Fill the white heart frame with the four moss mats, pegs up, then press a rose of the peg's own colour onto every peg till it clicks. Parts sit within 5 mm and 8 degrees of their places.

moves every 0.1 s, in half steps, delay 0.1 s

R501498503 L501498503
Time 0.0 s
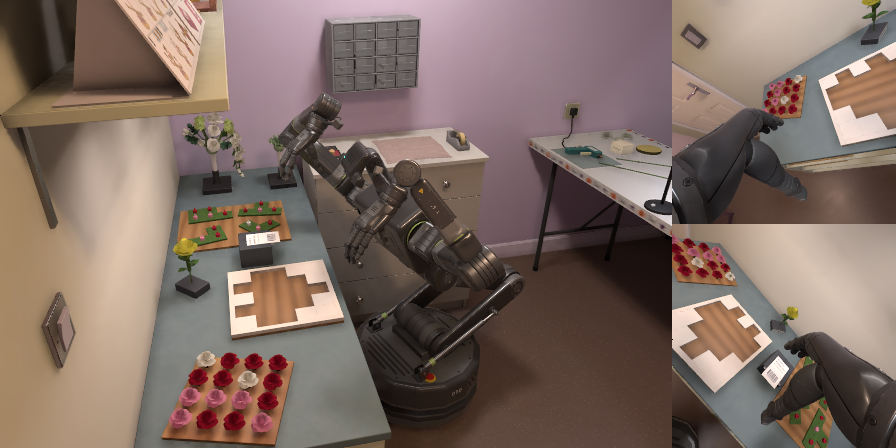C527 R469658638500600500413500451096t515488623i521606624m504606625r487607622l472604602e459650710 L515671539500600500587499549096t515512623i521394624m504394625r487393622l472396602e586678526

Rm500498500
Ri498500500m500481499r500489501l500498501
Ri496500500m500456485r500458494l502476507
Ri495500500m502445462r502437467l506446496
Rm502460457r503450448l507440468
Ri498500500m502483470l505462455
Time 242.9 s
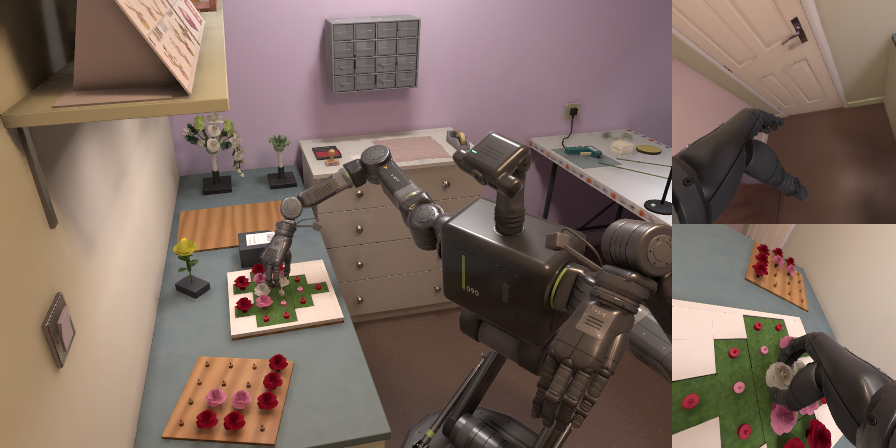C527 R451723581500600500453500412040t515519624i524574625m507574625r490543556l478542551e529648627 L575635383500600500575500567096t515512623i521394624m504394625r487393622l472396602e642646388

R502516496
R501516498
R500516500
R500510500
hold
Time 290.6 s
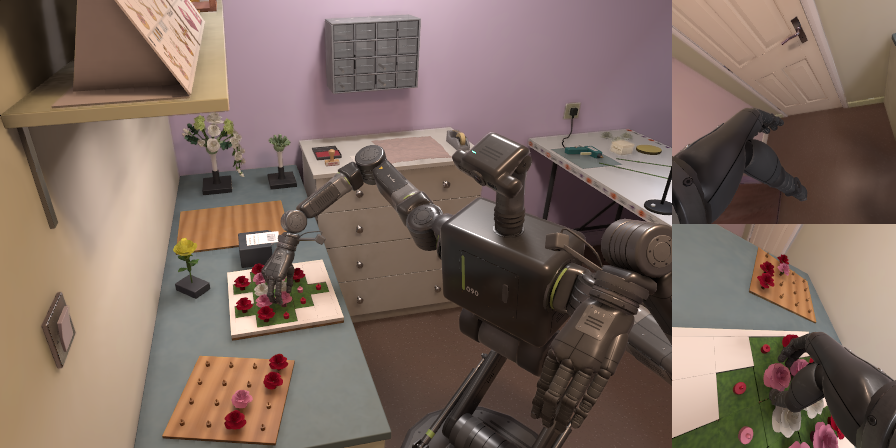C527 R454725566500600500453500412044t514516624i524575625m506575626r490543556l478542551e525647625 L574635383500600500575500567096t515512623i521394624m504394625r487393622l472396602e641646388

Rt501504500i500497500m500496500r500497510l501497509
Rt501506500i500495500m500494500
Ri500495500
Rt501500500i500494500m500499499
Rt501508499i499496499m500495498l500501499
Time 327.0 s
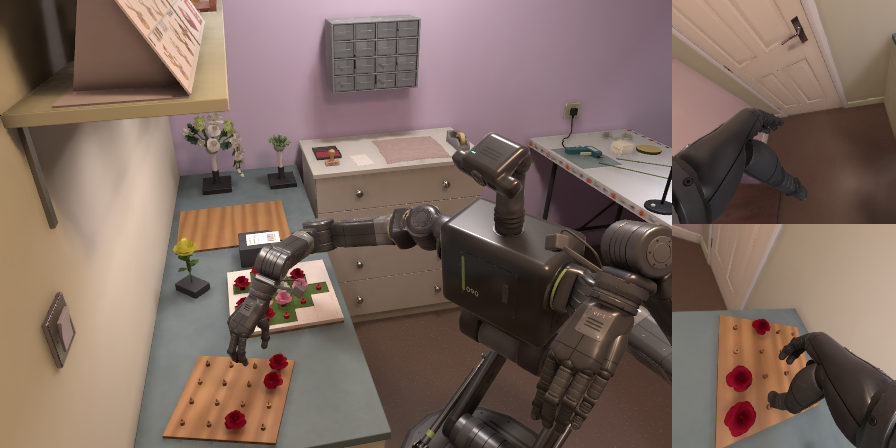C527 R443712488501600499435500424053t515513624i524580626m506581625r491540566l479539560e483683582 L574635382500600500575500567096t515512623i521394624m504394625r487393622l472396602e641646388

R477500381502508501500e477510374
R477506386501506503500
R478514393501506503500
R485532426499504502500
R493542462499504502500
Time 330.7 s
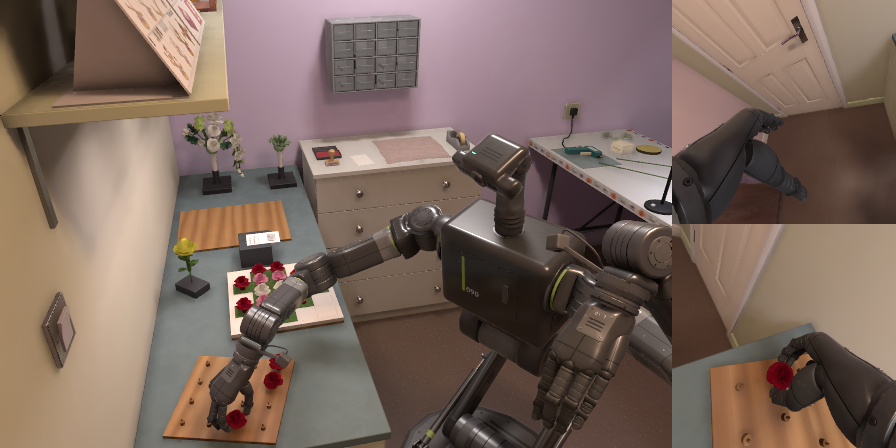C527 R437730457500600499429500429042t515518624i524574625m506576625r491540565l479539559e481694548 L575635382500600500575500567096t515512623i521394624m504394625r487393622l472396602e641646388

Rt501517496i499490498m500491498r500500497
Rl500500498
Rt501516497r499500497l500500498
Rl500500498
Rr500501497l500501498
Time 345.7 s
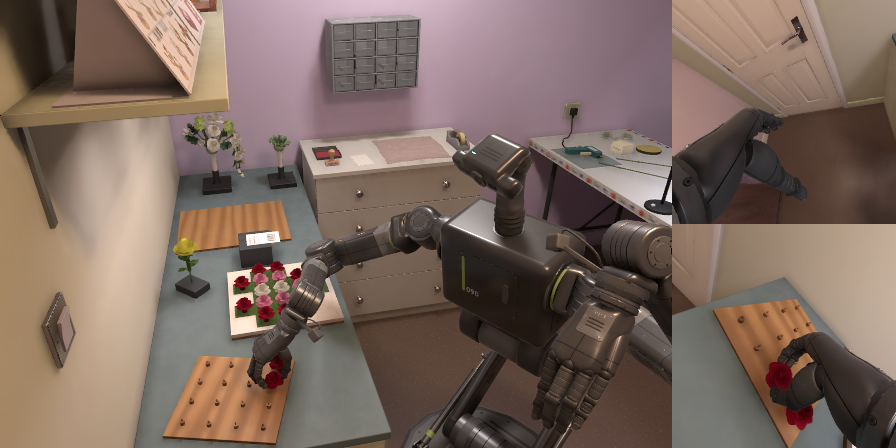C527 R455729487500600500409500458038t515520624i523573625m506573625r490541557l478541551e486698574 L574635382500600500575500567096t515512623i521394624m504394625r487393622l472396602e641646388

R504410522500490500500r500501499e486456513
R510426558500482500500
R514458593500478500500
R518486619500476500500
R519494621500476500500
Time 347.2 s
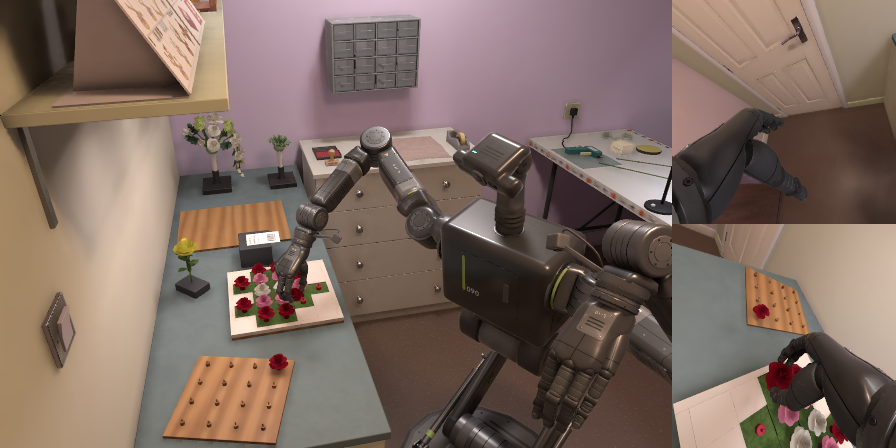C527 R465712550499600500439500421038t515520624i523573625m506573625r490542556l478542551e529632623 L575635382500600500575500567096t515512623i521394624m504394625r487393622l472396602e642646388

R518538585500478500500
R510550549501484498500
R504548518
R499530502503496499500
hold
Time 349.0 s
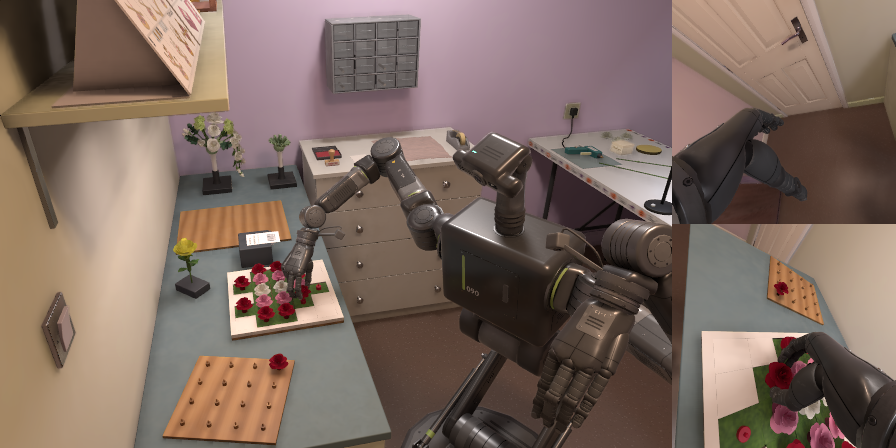C527 R469724569500600500453500412038t515520624i523573625m506573625r490542556l478542551e537642629 L575635383500600500575500567096t515512623i521394624m504394625r487393622l472396602e641646388

R501518498
R500518500
R500512500i500492499m500491498r499501500
hold
hold
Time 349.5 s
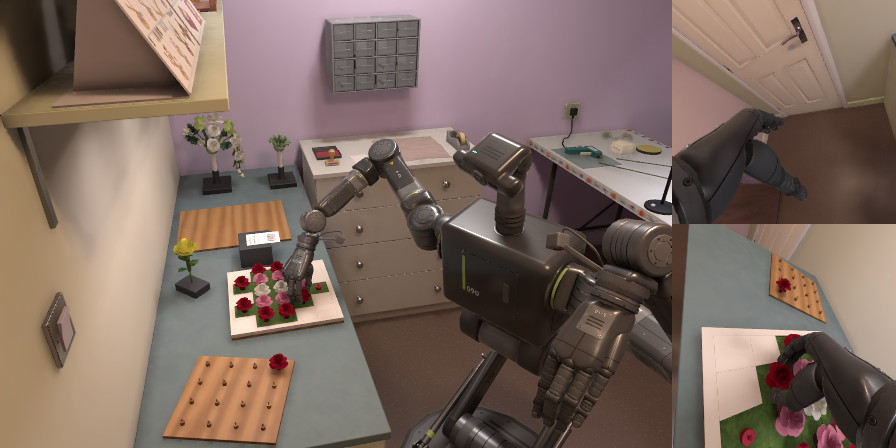C527 R469727569500600500453500412039t514519624i524572625m506573625r490543556l478542551e535643628 L575635383500600500575500567096t515512623i521394624m504394625r487393622l472396602e641646388

hold
R501500498t500509499i500496499m500496499
R501496498t499500500i499500500m499500500
R501486498t500499500i500501500m500501500
R501478498t500499500i500501500m500501500
R500480500i500501500
R500490500t500501500i500502500m500501500r500499502l500499501
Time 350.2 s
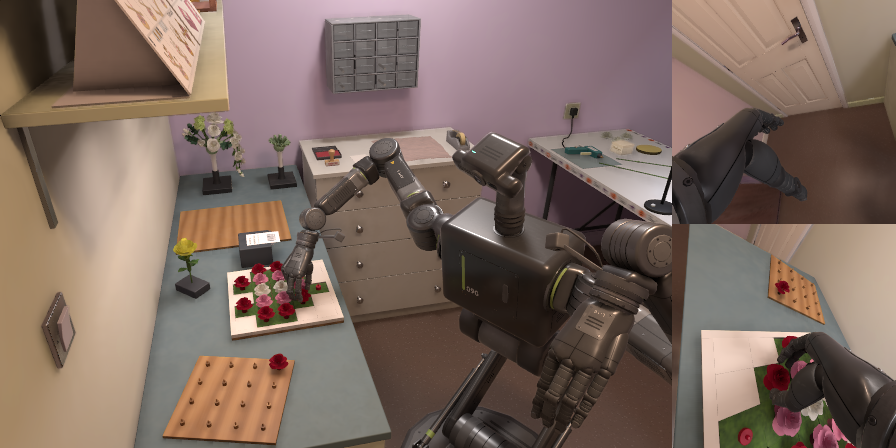C527 R469725569500600500453500412041t514517624i524573625m506574625r489543556l478542551e536643628 L575635383500600500575500567096t515512623i521394624m504394625r487393622l472396602e641646388

R500496500t501501500r501498503l500499504
Rt501504500i500497500m501497500r501498510l501498509
Rt501506500i500495500m501495500
Ri500495500m500495500
Rt500505500i500495500m500495500l500500501
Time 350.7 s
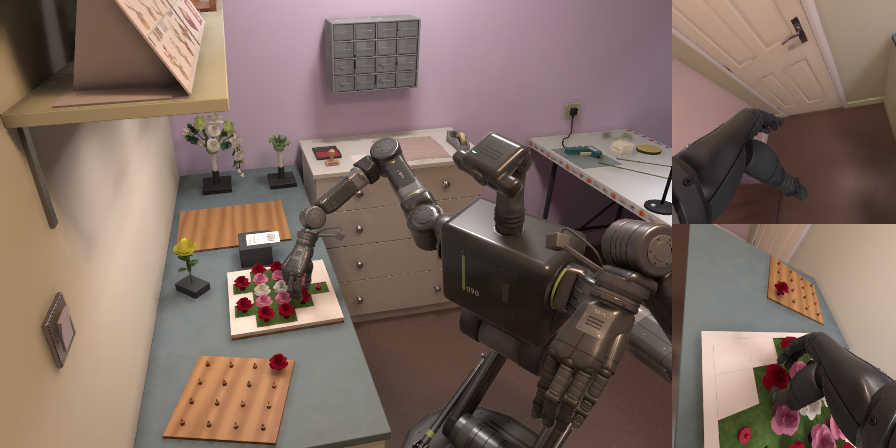C527 R469724569500600500453500412035t515521624i524571625m506571625r491541566l479539559e536642629 L575635383500600500575500567096t515512623i521394624m504394625r487393622l472396602e641646388

Rt500499500i500495500m500495500
Ri500495500m500495500
Rt501507499i499497499m500497499
Rt501511498r499500498l500500498
Rt501512498m500498498r499500497
Ri500497500l500500498
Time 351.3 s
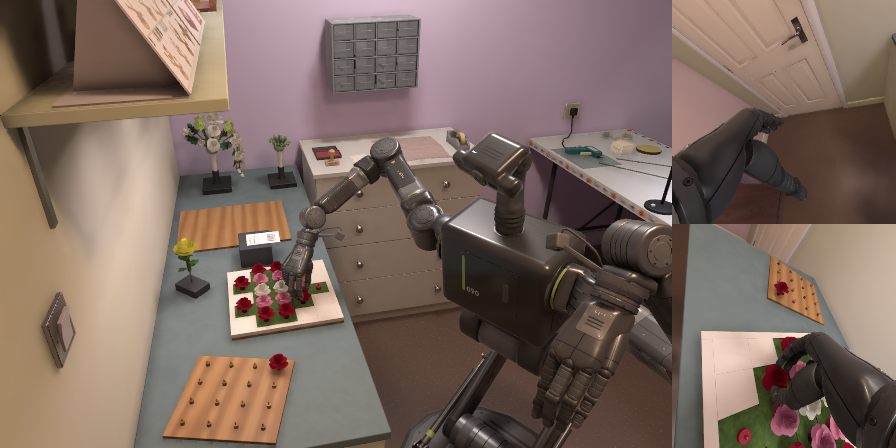C527 R469724569500600500453500412030t515522624i524567625m506567626r490541566l479539559e536642629 L575635383500600500575500567096t515512623i521394624m504394625r487393622l472396602e641646388

R501500498t501508499m500495499
R501506498r500500499l501500499
R501512498i499496499
R500520500
R500526500
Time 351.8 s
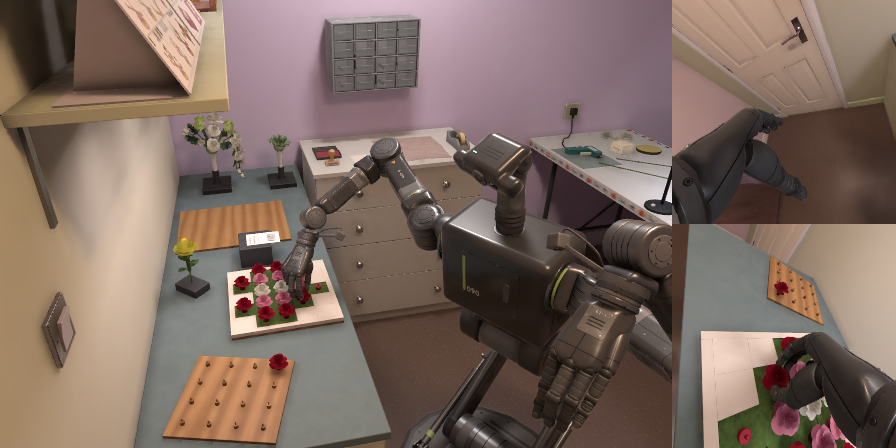C527 R469724569500600500453500412029t514522624i524566625m506567625r490540563l479539557e536643629 L575635382500600500575500567096t515512623i521394624m504394625r487393622l472396602e641646388

R502530501
R502536501
hold
hold
R501534503
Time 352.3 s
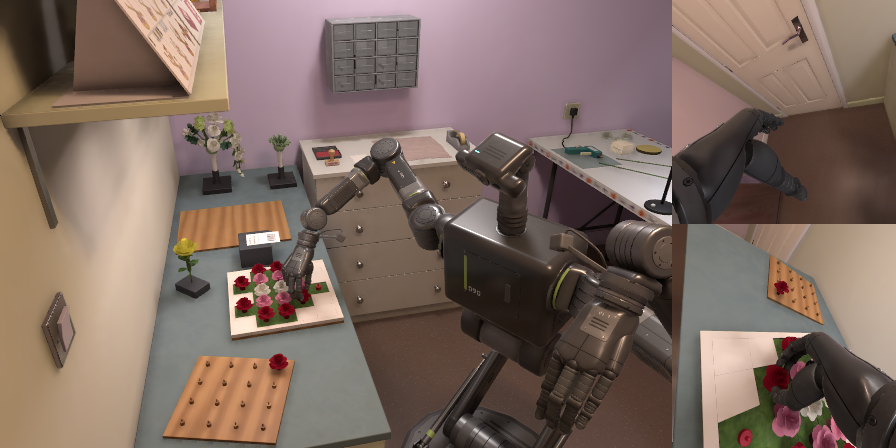C527 R469725569499600500453500412031t514520624i523566625m507567625r490540563l479539557e535643628 L576635382500600500575500567096t515512623i521394624m504394625r487393622l472396602e642646388

hold
hold
R501526503
R501518503l500500499
R501512503r500500499
R502504501
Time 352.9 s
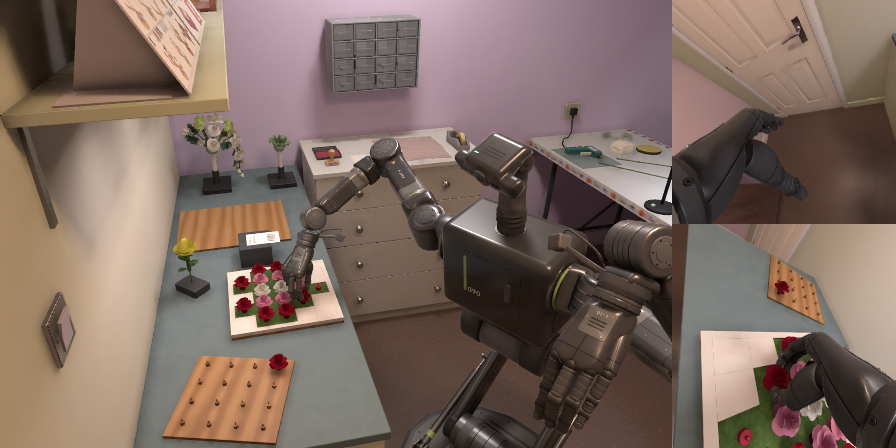C527 R469725569500600500453500412031t514521624i523566625m507568626r490540563l479539557e535643628 L575635382500600500575500567096t515512623i521394624m504394625r487393622l472396602e641646388

R502496501
R502492501r500501499
R500492500
Ri500496499
Rt501508499i500495499
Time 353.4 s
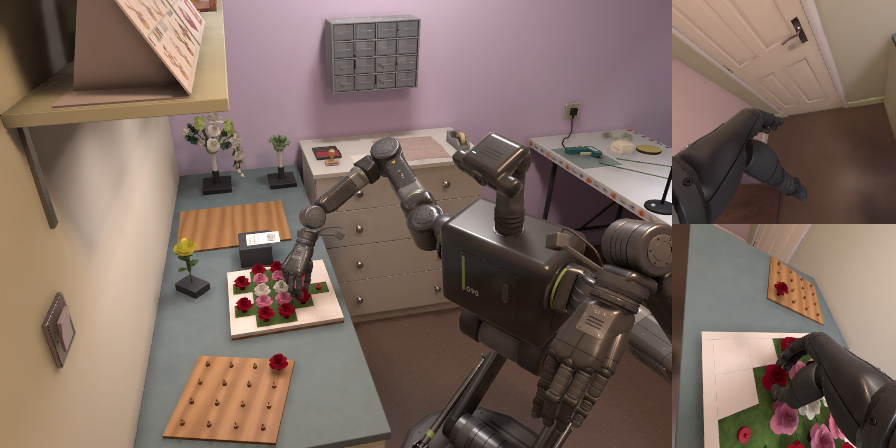C527 R469724569500600500453500412027t515524624i523566625m507566626r490541562l479539556e537642629 L575635383500600500575500567096t515512623i521394624m504394625r487393622l472396602e641646388

hold
Rm500496498
R501502498t500508498i499496499m500495498
R501508498
R501510498t500504500i500498500m500498500
R502508501t500501500i500501500m500501500
Rt501500500i500502500m500502500
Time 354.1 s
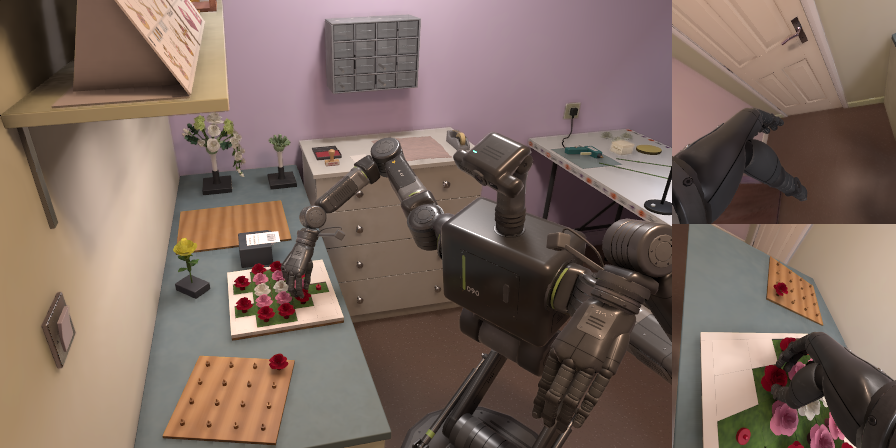C527 R469724569500600500453500412026t514524625i524564625m507565625r490541561l479539556e536643629 L575635383500600500575500567096t515512623i521394624m504394625r487393622l472396602e641646388

Rt501499500i500502500m500502500
R500506500t501498500i500503500m500503500
Rt500497500i500503500m500503500
Rt501491500i500511500m500509500r500500502l500500501
Rt501487499i500514500m500512500l500500502
Rt501488499i500510500r500499503
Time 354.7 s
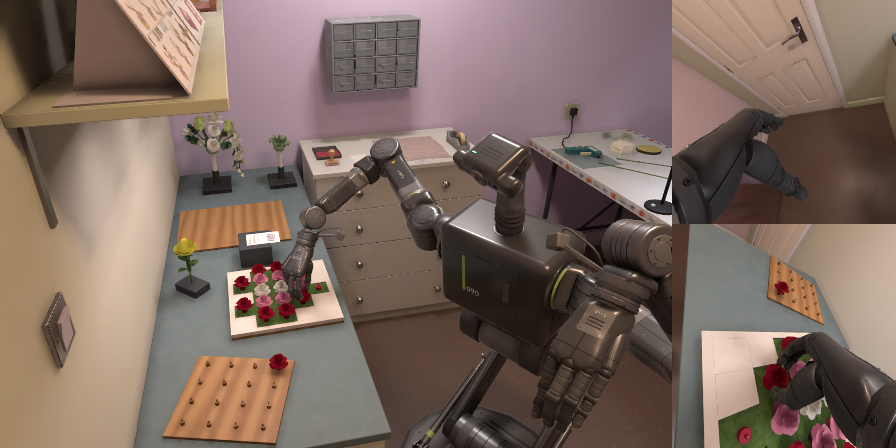C527 R469724569500600500453500412036t514520624i524571625m507571625r490541562l478539556e536643629 L575635383500600500575500567096t515512623i521394624m504394625r487393622l472396602e641646388

Rt500497500r500500502l500500502
Rr500500502
Rt500503500l501500501
R501488498t500502500
R501470498
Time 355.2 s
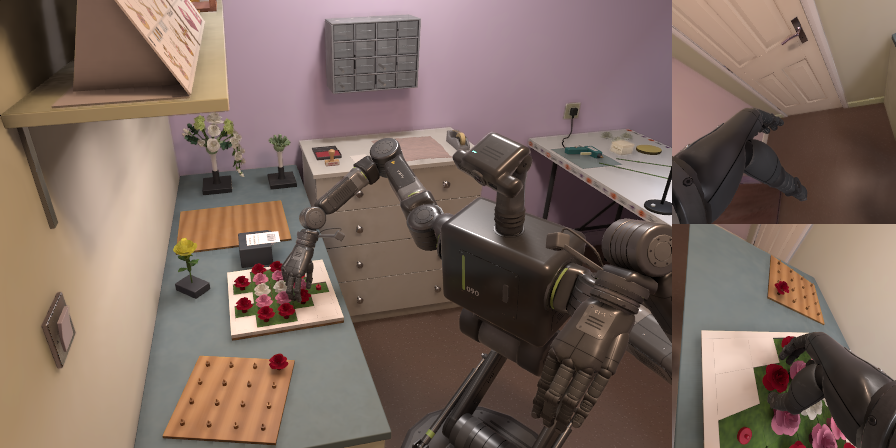C527 R469725569500600500453500412053t515512624i524580625m507580625r490541565l479539559e536643629 L575635383500600500575500567096t515512623i521394624m504394625r487393622l472396602e641646388

R499450486500502500500
R495436463500506500500
R488442433500510500500
R483466405500512500500
R480492385500514500500
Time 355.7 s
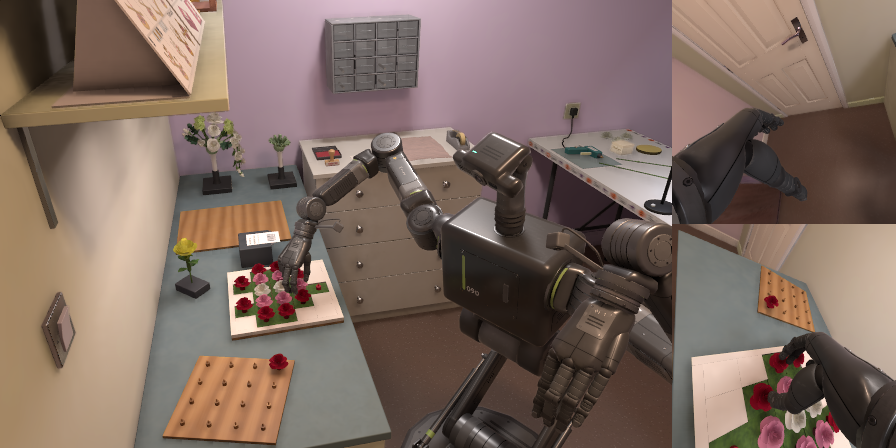C527 R467712560500600500449500414052t515513624i524580625m507580625r490541566l479539559e536638627 L575635383500600500575500567096t515512623i521394624m504394625r487393622l472396602e641646388

R478500380500514500500
R480500380498514499500
R482498381497514501500
R483500380499516502500
R479498382499516502500
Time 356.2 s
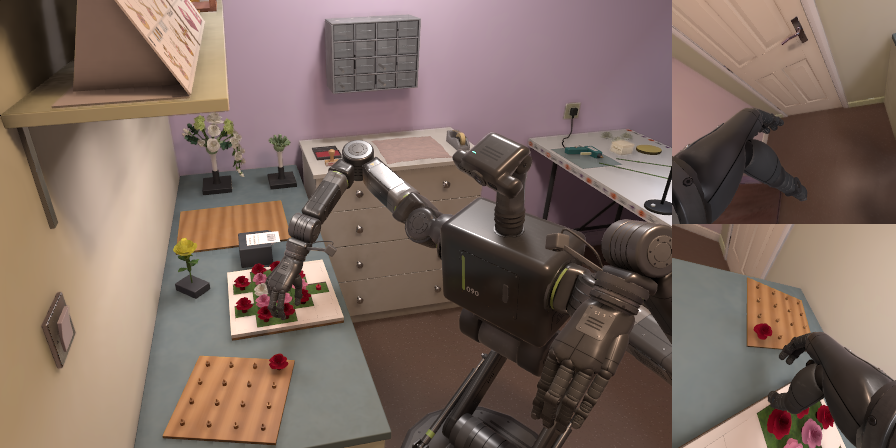C527 R462712533501600501440501420052t515513624i524580625m507581625r490541566l479539559e513640617 L574635382500600500575500567096t515512623i521394624m504394625r487393622l472396602e641646388

R476502383499516502500
R478508388499516502500
R486522408499512502500
R493538442499508502500
R500540475
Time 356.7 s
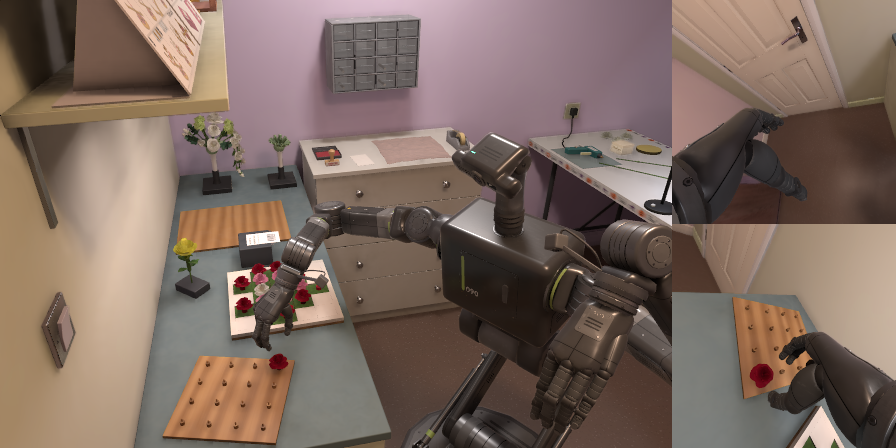C527 R456714506500600500430500428052t515513624i524580625m507581625r490541566l479539559e492679599 L574635382500600500575500567096t515512623i521394624m504394625r487393622l472396602e641646388

R503522495500502500500
hold
hold
hold
hold
hold
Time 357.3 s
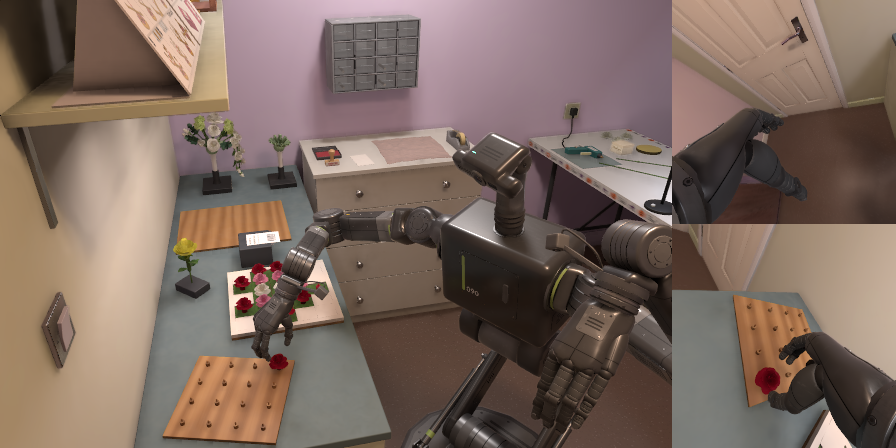C527 R456720502500600500429500430052t515513624i524580625m507581625r490541566l479539559e491684596 L574635382500600500575500567096t515512623i521394624m504394625r487393622l472396602e641646388

R503496504
hold
hold
hold
R504514500
R507528499
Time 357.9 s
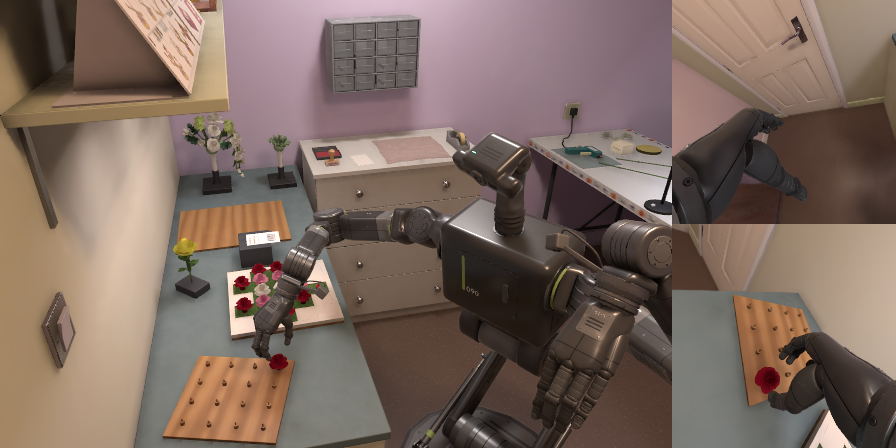C527 R456720503500600500429500430052t515513624i524580625m507581625r490541566l479539559e491683596 L574635382500600500575500567096t515512623i521394624m504394625r487393622l472396602e641646388

R506540501e504502505
R503538499
R502530501
R504522502
R501510503
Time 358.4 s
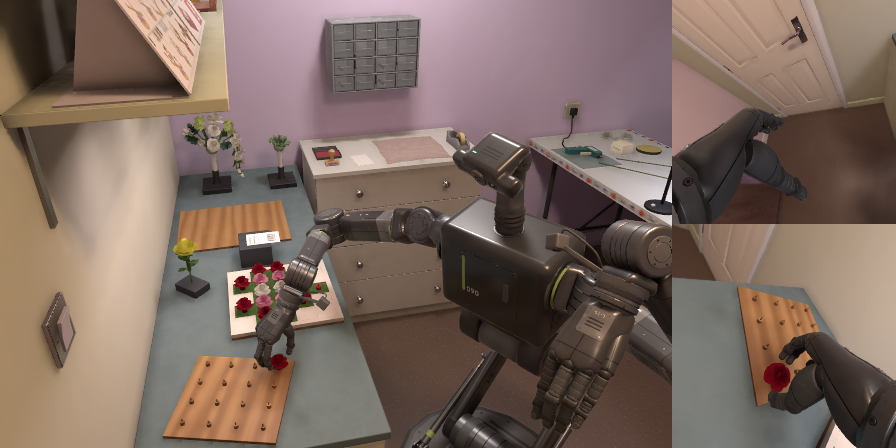C527 R457728502500600500429500430052t515513624i524580625m507581625r490541566l479539559e492685597 L574635382500600500575500567096t515512623i521394624m504394625r487393622l472396602e642646388

hold
hold
Rt500503500i500497500m500498500
Rt500505500i500495500m500495500
hold
Rt500504500i500495500m500495500
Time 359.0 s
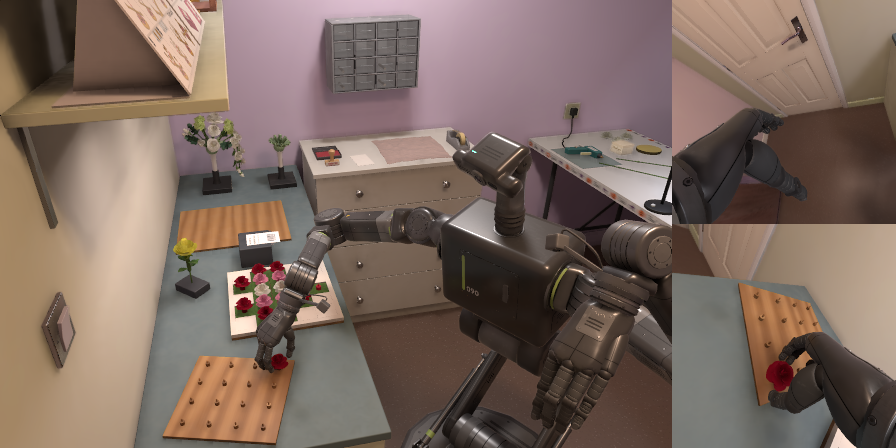C527 R457730502500600500429500430048t515515624i524578625m507578625r490541566l479539559e492685597 L574635382500600500575500567096t515512623i521394624m504394625r487393622l472396602e642646388

Rt500499500i500495500m500496500
Rt500500501i500500501m499500500
Rt500507499i500498499m500498499r500500499
R502498501t501515498i499495499m500495499r500500497l500500497
Rt501518496i499493498m500492498
Rt501516497r500500497
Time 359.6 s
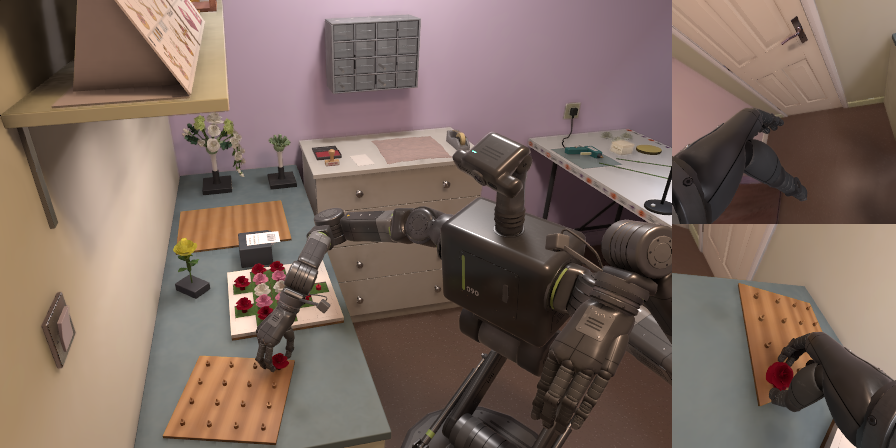C527 R457730502500600500429500430042t515518624i524575625m506575625r490541564l479539558e492685597 L574635382500600500575500567096t515512623i521394624m504394625r487393622l472396602e642646388

Rt501516497i499490499m500490498r500500497l501501498
Rl501501498
Rt501516497r500500497l501501498
Ri499491498l500500498
Rr500501497l500500498
